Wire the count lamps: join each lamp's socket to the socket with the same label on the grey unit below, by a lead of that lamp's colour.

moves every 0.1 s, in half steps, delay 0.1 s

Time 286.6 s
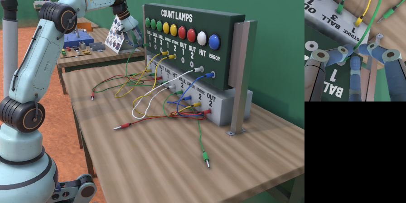C525 R478567572539591514455506589011t500488647i513507646m487508647e411524489

R511502506t500506499i496498500m504497500
R517502508t500506499i496497500m504497500
R522502511t500503499i495497500m505497500
R526504514t500501499i495496499m504497500
R527506516i493496499m502496501
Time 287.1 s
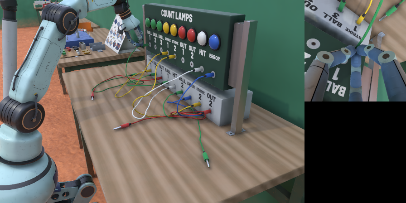C525 R481567572539591514455505589001t500492648i509505648m496505646e413526491

R528508514i493497498m500496502
R526510512i494499498m500496502
Rt500517491i473487483m510487490
Rt500531479i456478461m523479472
Rt500540466i447474439m531474452
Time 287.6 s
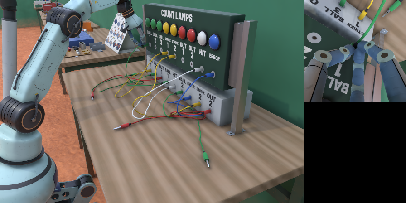C525 R484566574539591514455505589006t500490648i515504651m506504644e415529494

R515514507m531475454
R520514510i449476441
R528514514i449477442m531477455
hold
R522518513
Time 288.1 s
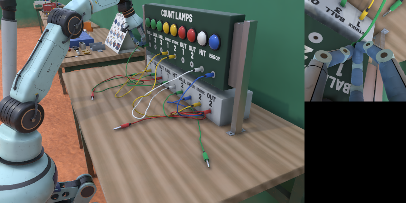C525 R485565574539591513456505590003t500492646i514502649m506501642e416530496

Rt500529474i450481444m527474458
Rt500518483i456490454m517471468
Rt500513488i460492457m511471473
hold
R539496492t500512488
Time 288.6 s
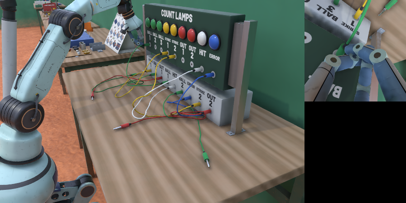C525 R483568577537592514456504589018t500513635i504487641m523509632e415531497

R542498493i459492456
Rt500508492i462494463m508473480
Rt500503496i466496471m502476487
Rt500498500i472499479m497479494
Rt500494504i478502487m491482501
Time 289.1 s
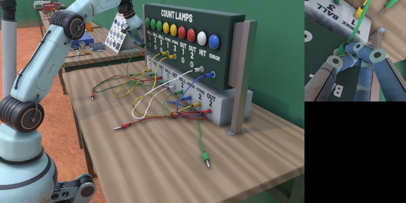C525 R484567578537592514456504590019t500513635i505488643m524509633e416532498

Rt500489507i485505493m485486506
Rt500486509i493508498m479489511
Rt500488507i493507498m482490508
R526510495
R527510499t500495502i489501496
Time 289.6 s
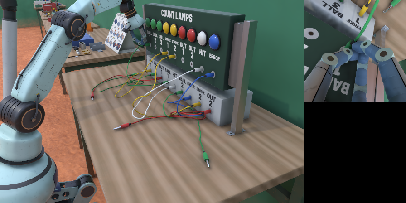C525 R486566577538591514456505590001t500500643i513497646m509509643e417532498

R526512501t500498501i485499495m494491500
Rt500499500
R520514500500500498500i481498495m495492500
hold
hold
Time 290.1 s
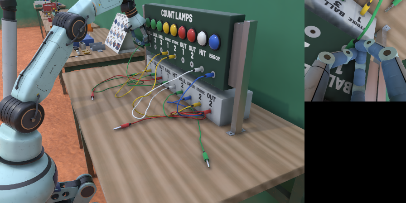C525 R487566577538591515455504589003t500498644i516499647m507507643e418533499

R513514499t500499501i484497495m496495501
R505516495t500492502i491502497m489499502
R504514493t500483503i502508499m479505504
R500510492t500478503i507511499m475507503
R488500487t500476505i508512500
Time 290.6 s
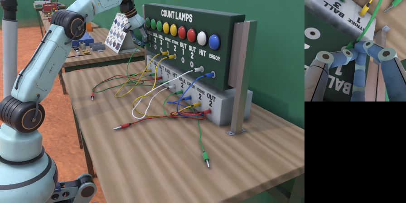C525 R487566576539591515455504589001t500497642i514501646m503509643e416531497

R475486483t500473507i506508500m487504501
R457470479t500475507i502503500m492500501
R439452481t500496501
R426458495500504500500t500505500m498498501
R419476514500508500500t500508499m500499500
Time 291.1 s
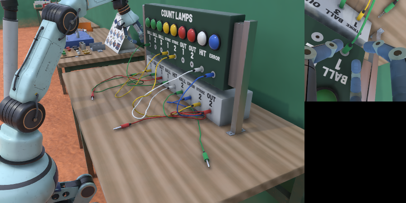C525 R477560572539591515455505589037t500468647i521512646m480513646e411524490

R421514526498508500500
R429550528498506500500
R446576525500506500500
R461588520
R484594519500504500500
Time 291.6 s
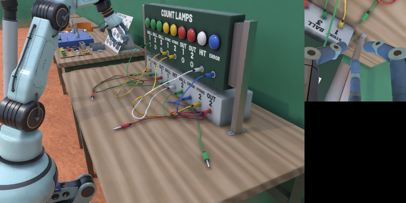C525 R458567578541591512461506592031t500476647i521512646m480512647e404521489

R505598517
R521598517
R530592514
R530582512
R528568512
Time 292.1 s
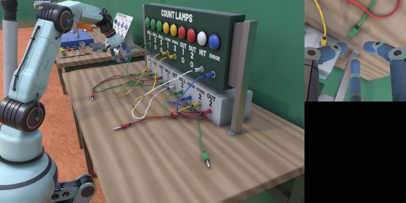C525 R459593582541591511463506593031t500476647i521512646m480512646e406525494

R519550508
R513534505
R507514504
R502504502
hold
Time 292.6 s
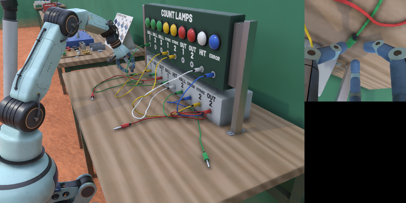C525 R464605585541591511463506593031t500476647i521512646m480512646e409529498

hold
Rt500488500i491495500m507496500
hold
hold
Ri496498500
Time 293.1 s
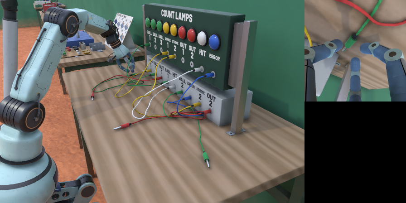C525 R464605585541591511463505593029t500466647i514508647m485509647e409529498

hold
hold
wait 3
R505512503500502500500
R511522506500504500500
R509526506500504500500
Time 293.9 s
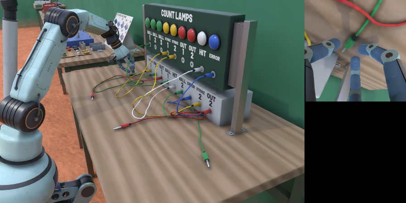C525 R465607585541591510464506593027t500464647i512507647m487508646e410529499

R504524503
R500516500
R500510500
R500506500
Ri504501502
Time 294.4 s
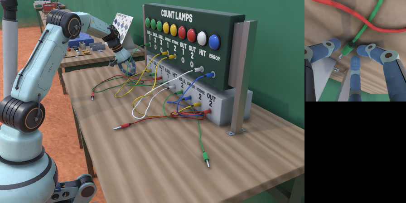C525 R465611586541591510465505594026t500464647i510506645m487508646e411531501

Ri506502503
Ri509503504
Rt500505500i498498501m504498500
R500506498
R500508498t500505500m504497500
R502508500t500505500i498498501m504497500
R502508500t500505500i499499502m504497500
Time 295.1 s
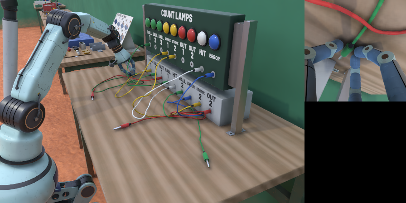C525 R465612586541591510465505594016t500469647i505503645m490506647e411531501

Rt500505500i499499502m505498500
Rt500505500m506497499
Rt500505500
Rt500501500i501501501m504499498
Rt500516493i483490487m523488484
